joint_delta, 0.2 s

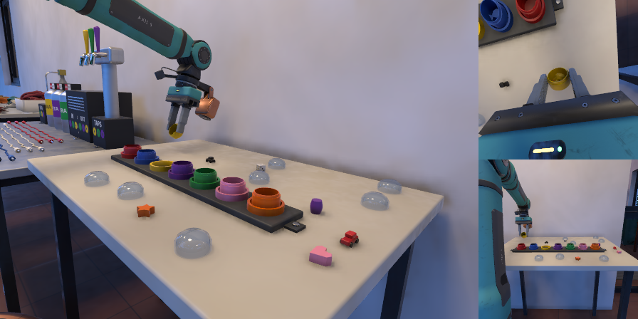R joints 8 7 100 2 91 6, 646 -72 73, -30 7 -95, 24 97 -1, 42. Camera 0 -680 191, 84 50 -23, 52 -86 4

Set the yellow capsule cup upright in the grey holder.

R489515495506484509498
